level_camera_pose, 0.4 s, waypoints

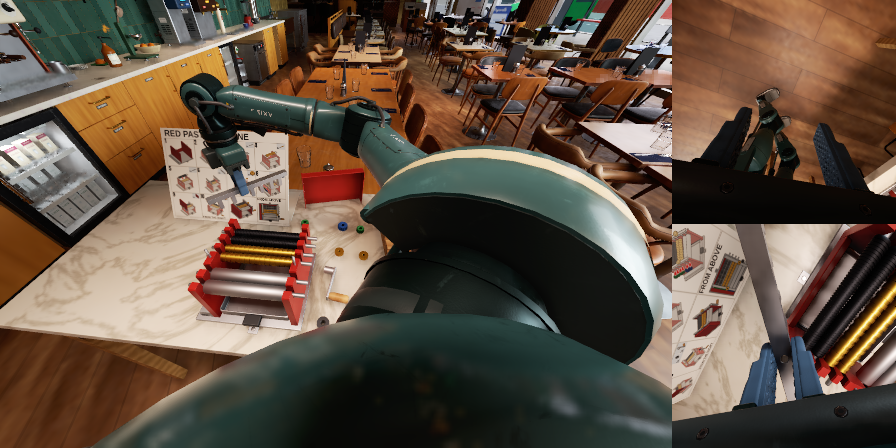R -236 341 453, 2 100 -1, 63 -2 -78, 15. L -432 308 -293, 1 100 1, -34 0 94, 61. Base. Head -55 46. Camera 569, 0 72 69, 100 0 0
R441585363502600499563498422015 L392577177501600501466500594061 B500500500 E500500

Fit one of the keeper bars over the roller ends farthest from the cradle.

R432584340501600500592499461000 E501500
